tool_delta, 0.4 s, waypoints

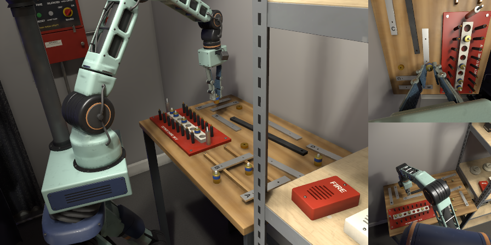R 77 460 1177, 1 100 0, -75 1 -66, 21. Base. Camera 577, -4 44 90, 99 10 0

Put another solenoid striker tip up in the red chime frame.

R424594509499499500492
